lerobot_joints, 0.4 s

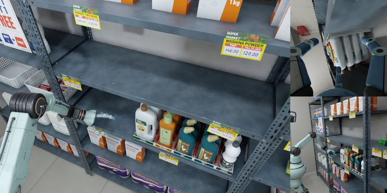R joints -19 47 95 98 -64 -82, 600 -27 98, 40 -79 -46, 78 3 63, 121, tips 0 -63 144, 61 35 147, -61 35 147. Torso joints 313. Base. Camera -35 -556 1071, 66 30 -69, 42 -91 0
{"j1.pos": -18.5, "j2.pos": 47.3, "j3.pos": 95.3, "j4.pos": 98.0, "j5.pos": -64.1, "j6.pos": -81.5, "grip.pos": 85, "thumb_x.pos": 0.0, "thumb_y.pos": -63.4, "thumb_z.pos": 144.2, "index_x.pos": 61.1, "index_y.pos": 35.5, "index_z.pos": 147.0, "middle_x.pos": -61.2, "middle_y.pos": 35.4, "middle_z.pos": 146.6, "t1.pos": 313.2, "forward.pos": 0.0, "left.pos": 0.0, "turn_left.pos": 0.0}

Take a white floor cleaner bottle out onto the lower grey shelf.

{"j1.pos": -17.2, "j2.pos": 43.4, "j3.pos": 107.6, "j4.pos": 84.0, "j5.pos": -63.0, "j6.pos": -78.1, "grip.pos": 85, "thumb_x.pos": 0.0, "thumb_y.pos": -62.8, "thumb_z.pos": 144.4, "index_x.pos": 61.3, "index_y.pos": 35.5, "index_z.pos": 147.0, "middle_x.pos": -61.3, "middle_y.pos": 35.5, "middle_z.pos": 146.6, "t1.pos": 313.2, "forward.pos": -0.1, "left.pos": 0.0, "turn_left.pos": 0.0}
